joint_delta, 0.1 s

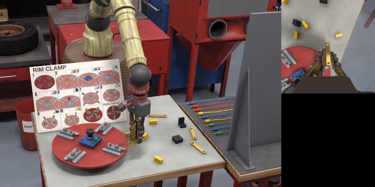R joints 5 42 22 63 1 53 -111, 761 -63 115, 1 1 -100, 97 26 1, 15. Torso joints 312. Base. Camera 2006 -618 1041, -81 36 -47, 39 92 4

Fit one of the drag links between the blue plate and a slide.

R548480502515496507435492 B500500500
